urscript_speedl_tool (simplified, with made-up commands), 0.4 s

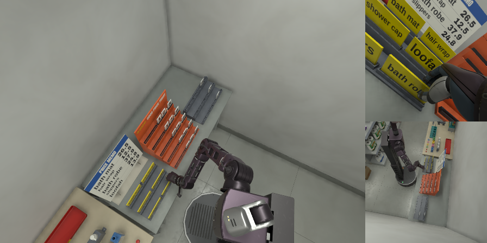R -93 1418 266, -12 99 7, -87 -14 48, 11, tips 13 27 105, 20 51 106, 5 50 105, -8 34 56, -18 33 50. Base. Camera 1483, -1 90 45, 100 1 0

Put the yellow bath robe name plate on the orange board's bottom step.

speedl(in_tool([0.000, 0.000, 0.005, 0.00, 0.00, 0.00]), a=5)
rq_move(255)
set_thumb([-0.002, 0.017, 0.000])
set_index([0.000, -0.015, 0.000])
set_middle([0.000, -0.012, 0.001])
set_ring([0.000, 0.000, 0.000])
set_little([0.000, 0.000, 0.000])
set_base([0.000, 0.000, 0.000])
